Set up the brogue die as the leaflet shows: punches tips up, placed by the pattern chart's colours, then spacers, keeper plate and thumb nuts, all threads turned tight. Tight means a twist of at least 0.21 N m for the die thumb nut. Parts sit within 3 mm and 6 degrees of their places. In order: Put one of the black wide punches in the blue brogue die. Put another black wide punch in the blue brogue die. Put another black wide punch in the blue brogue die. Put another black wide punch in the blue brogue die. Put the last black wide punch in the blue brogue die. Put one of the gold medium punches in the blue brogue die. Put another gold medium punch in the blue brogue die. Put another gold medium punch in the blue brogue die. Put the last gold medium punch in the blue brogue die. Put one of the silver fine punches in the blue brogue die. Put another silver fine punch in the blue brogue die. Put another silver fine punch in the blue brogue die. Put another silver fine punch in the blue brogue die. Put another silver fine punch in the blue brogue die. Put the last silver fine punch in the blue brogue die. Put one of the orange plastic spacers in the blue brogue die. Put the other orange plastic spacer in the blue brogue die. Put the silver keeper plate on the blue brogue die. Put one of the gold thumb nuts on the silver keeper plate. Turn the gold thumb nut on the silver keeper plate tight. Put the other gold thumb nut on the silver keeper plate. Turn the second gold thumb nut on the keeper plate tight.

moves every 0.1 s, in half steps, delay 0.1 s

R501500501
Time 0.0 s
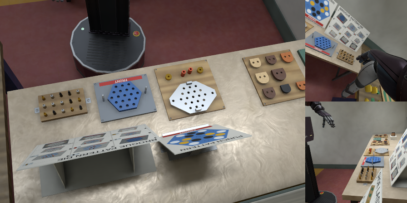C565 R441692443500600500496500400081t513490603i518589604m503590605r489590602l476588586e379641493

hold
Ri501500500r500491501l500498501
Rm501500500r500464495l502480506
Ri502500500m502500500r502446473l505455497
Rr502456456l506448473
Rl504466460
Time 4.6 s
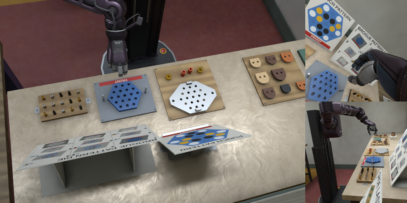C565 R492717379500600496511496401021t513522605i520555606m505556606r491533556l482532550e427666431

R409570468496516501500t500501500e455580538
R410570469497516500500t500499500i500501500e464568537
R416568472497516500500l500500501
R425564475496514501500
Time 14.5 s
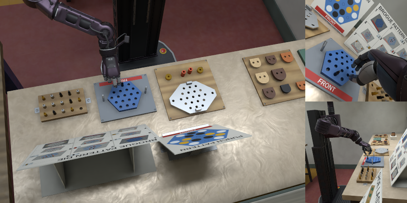C565 R485755388502600491523491403017t513525604i521554605m505554605r491534551l481534546e418690436

R403498448499516501500l500500501
R404500449499518501500l500500501
R404500449501518501500l500500501
R401500450500518500500l500500501
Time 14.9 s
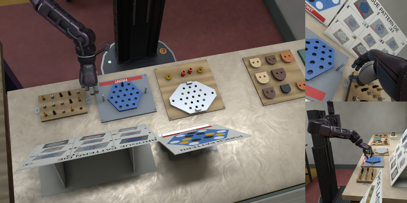C565 R465754378502600491512491401018t512524604i520555605m505555605r491533555l482533547e413691447

R401498447499518501500l500500501
R403498448499518501500l500500501
R407502449499516501500l500500501
R413508455499516501500
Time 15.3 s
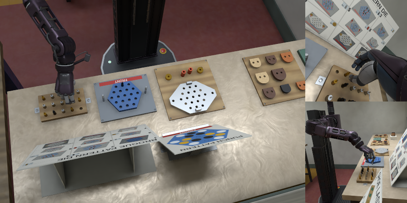C565 R445754367501600491500491400018t512524604i520555605m505555605r491533555l482533548e411691449

R431526465499514501500l501500501
R454542475499510501500
R476552488501508501500
R493550496
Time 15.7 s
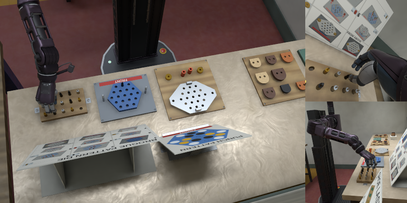C565 R431759360500600491491491401018t512524604i520555605m505555605r491533555l482533549e413691446

R501542501
R503530503
R503516503
hold
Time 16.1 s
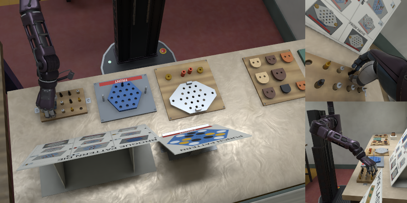C565 R429768359499600492489492401018t512524604i520555605m505555605r491533555l482533550e415693442

hold
hold
Rt500504500i500495500m500496500
hold
Ri500495500
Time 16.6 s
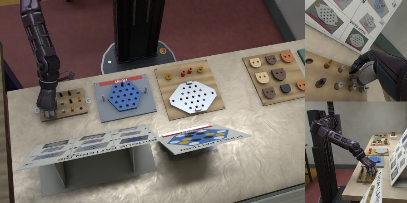C565 R430768359499600492489492401015t513525604i520553605m505553605r491533555l482533550e415693442

Rt500503501i500495500m500496501
Rt500503501i500495500m500496501
Rt500504500i500495500m500495500
Rt500506500i500494500m500494500
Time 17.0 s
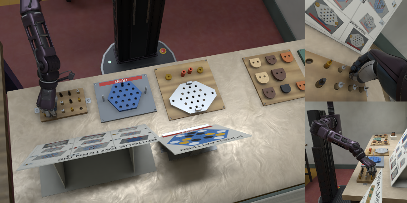C565 R430768359499600492489492401006t513529605i520547606m505548606r491533555l482533550e415693442

Rt500503499i500498499m500498499
Rt501507497i499497498m500497498
Rt501512495i498496497m499495496r500500498l500500498
Ri499498498
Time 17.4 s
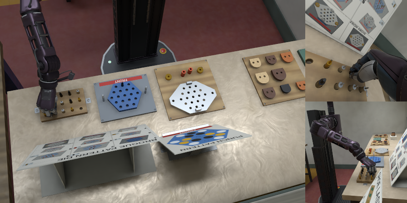C565 R430768359499600492489492401003t513530605i520543606m506547606r491533555l482533549e415693442

Rt501509497m500496498r500500497
R501490501l501500498
R503476500t500507498m500495498r500500498
R503456500r500500498l500500498
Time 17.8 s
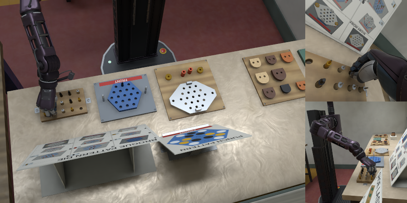C565 R429767359499600492489492401002t513532604i520545605m506547605r492533552l482533547e415693442

R503434500
R519424510500496500500r500500498l500500498
R547426520500492500500
R577446532500490500500
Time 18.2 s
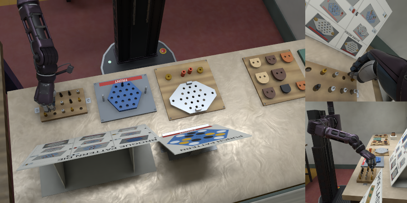C565 R432755360499600492490492401002t513531604i520544605m505547605r492533550l482533545e413691446

R597472541500488500500t500509497i499496498m500494497r500501498l500501499
R608492543500484500500t500511496i499495498
R610500545500482500500m500493497l500501499
R611500546500482500500r500501499l500501499
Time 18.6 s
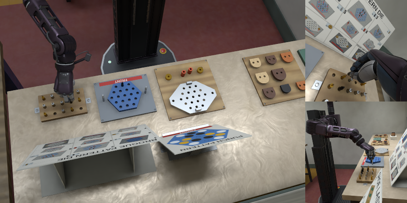C565 R451750368500600491500491400001t513532604i520544605m505547605r492534548l482534544e412690448

R610500547500482500500
R611500546501482499500r500501499
R611500546501482499500
R611500546501482499500
